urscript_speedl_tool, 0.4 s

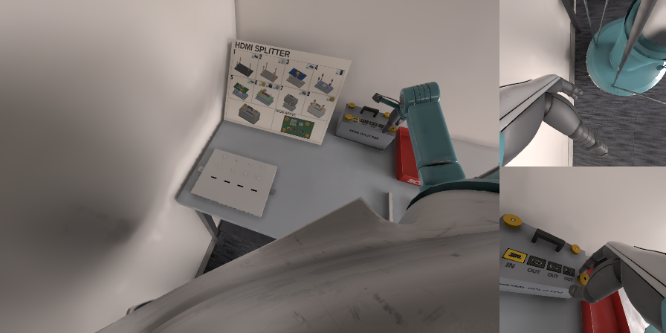R 495 526 501, 1 100 2, 76 -2 65, 16, tips 17 26 124, 16 71 125, 6 44 74. L -208 836 -228, 31 70 -64, 28 -71 -65, 96, tips 15 12 123, 21 -106 124, 4 -106 125. Base. Head -26 57. Camera 1480, 0 84 54, 100 0 0

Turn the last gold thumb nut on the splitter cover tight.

speedl(in_tool([-0.054, -0.020, -0.001, 0.00, 0.00, 0.00]), a=5) # right
rq_move(211) # right
set_thumb([-0.003, -0.002, 0.002]) # right
set_index([-0.001, -0.004, 0.001]) # right
set_middle([0.000, 0.000, 0.000]) # right
speedl(in_tool([0.000, 0.000, 0.000, 0.00, 0.00, 0.00]), a=5) # left
rq_move(0) # left
set_thumb([0.000, 0.000, 0.000]) # left
set_index([0.000, 0.000, 0.000]) # left
set_middle([0.000, 0.000, 0.000]) # left
set_base([0.000, 0.000, 0.000])
set_head([0.00, 0.00])
